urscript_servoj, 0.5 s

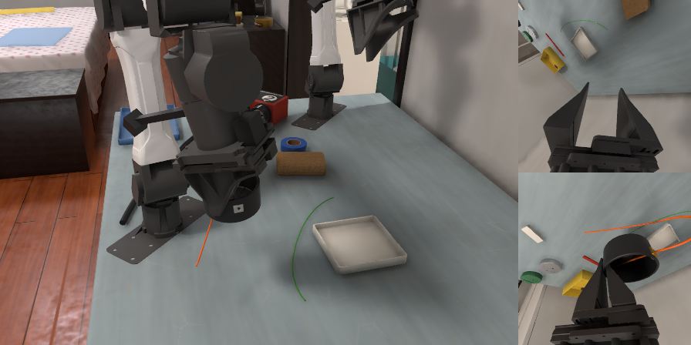R joints -30 -14 106 77 76 -37, 251 -392 163, 26 12 -96, -16 98 8, 4. L joints 41 -16 96 66 84 41, 244 77 246, 36 -45 -82, 12 89 -44, 51. Camera 565 -780 489, -47 73 -49, 84 54 1
servoj([-0.5159, -0.2448, 1.8580, 1.3519, 1.3350, -0.6464]) # right
rq_move(240) # right
servoj([0.7219, -0.2839, 1.6692, 1.1499, 1.4697, 0.7216]) # left
rq_move(83) # left

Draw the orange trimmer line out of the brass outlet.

servoj([-0.0255, -0.2868, 1.7706, 1.3955, 1.4814, -0.0619]) # right
rq_move(255) # right
servoj([0.8147, -0.1807, 1.5321, 1.2206, 1.5152, 0.5236]) # left
rq_move(96) # left
